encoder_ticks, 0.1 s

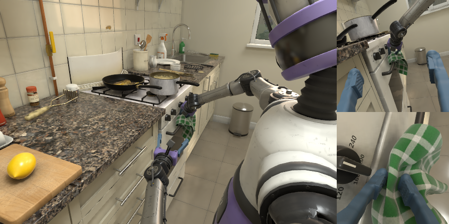R joints 90 75 -123 71 -135 38 133, 518 -745 767, 44 -58 -69, -85 -1 -53, 19. L joints 40 -4 -72 74 -28 16 -115, 416 -279 859, 11 -98 15, -99 -11 -2, 100. Torso joints 142. Camera 158 451 1325, 33 -85 -40, -92 -38 4
3073,2898,654,2859,510,2485,3561,19,2508,2007,1225,2895,1731,2231,741,100,142

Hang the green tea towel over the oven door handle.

3065,2893,650,2850,513,2476,3565,21,2473,1983,1256,2867,1726,2245,712,100,142
